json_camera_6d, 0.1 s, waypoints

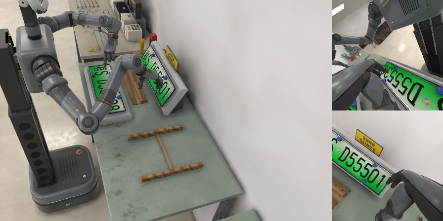R -92 -137 1501, -12 65 75, 92 -21 33, 80, tips 17 -2 124, 28 95 125, 6 95 125, -17 95 121. L -352 -304 1707, -10 75 65, 6 -65 76, 69, tips 17 13 122, 29 -101 125, 6 -44 75, -13 -40 67. Base. Camera 1209, 9 -72 -69
{"right": {"position": [-0.092, -0.137, 1.501], "rotation": [-0.374, -0.726, 0.577, 0.920, -0.212, 0.329], "gripper": 0.080, "thumb": [0.017, -0.002, 0.124], "index": [0.028, 0.095, 0.125], "middle": [0.006, 0.095, 0.125], "ring": [-0.017, 0.095, 0.121]}, "left": {"position": [-0.352, -0.304, 1.707], "rotation": [-0.994, -0.112, -0.019, 0.058, -0.650, 0.758], "gripper": 0.069, "thumb": [0.017, 0.013, 0.122], "index": [0.029, -0.101, 0.125], "middle": [0.006, -0.044, 0.075], "ring": [-0.013, -0.040, 0.067]}, "base": [0.000, 0.000, 0.000]}

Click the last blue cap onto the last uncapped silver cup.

{"right": {"position": [-0.092, -0.137, 1.502], "rotation": [-0.373, -0.727, 0.577, 0.920, -0.207, 0.334], "gripper": 0.081, "thumb": [0.017, -0.002, 0.124], "index": [0.028, 0.095, 0.125], "middle": [0.006, 0.095, 0.125], "ring": [-0.016, 0.095, 0.121]}, "left": {"position": [-0.343, -0.350, 1.723], "rotation": [-0.993, -0.114, -0.022, 0.059, -0.659, 0.750], "gripper": 0.068, "thumb": [0.017, 0.013, 0.122], "index": [0.029, -0.106, 0.123], "middle": [0.006, -0.044, 0.075], "ring": [-0.013, -0.040, 0.067]}, "base": [0.000, 0.000, 0.000]}
